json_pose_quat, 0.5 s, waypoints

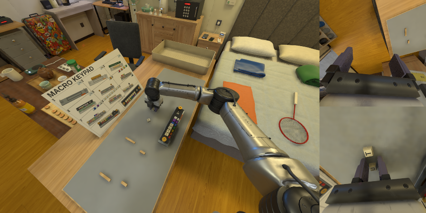R 574 -197 25, 0 0 -100, -86 -52 0, 26. L 351 407 337, 0 0 -100, 0 -100 0, 94. Base. Head -30 54. Camera 223 -36 571, 51 -29 -81, -50 -87 0
{"right": {"position": [0.574, -0.197, 0.025], "rotation": [0.000, 0.871, -0.492, 0.002], "gripper": 0.026}, "left": {"position": [0.351, 0.407, 0.337], "rotation": [0.000, -1.000, -0.001, 0.000], "gripper": 0.094}, "base": [0.000, 0.000, 0.000], "head": [-0.518, 0.947]}

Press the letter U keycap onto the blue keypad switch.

{"right": {"gripper": 0.000}, "head": [-0.516, 0.947]}
